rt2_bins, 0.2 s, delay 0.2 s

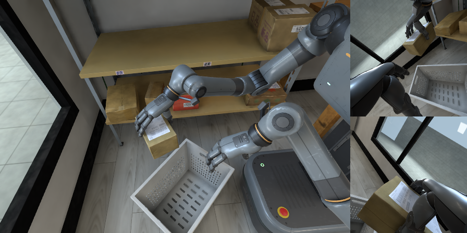R 668 -123 647, 19 9 -98, 89 41 21, 96, tips 17 -13 121, 30 116 117, 6 111 122, -18 112 119. L 434 35 648, 0 0 -100, -100 0 0, 96, tips 17 13 122, 29 -106 123, 6 -107 125, -18 -107 121. Camera 589 321 1176, 0 -68 -73, -100 7 -7

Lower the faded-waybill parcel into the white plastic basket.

0 123 145 95 126 131 153 4 128 128 128 128 128 128 128 128 128 128 128 128 128 128 128 128 128 128 0 128 128 128 128 128 128 128 128 128 128 128 128
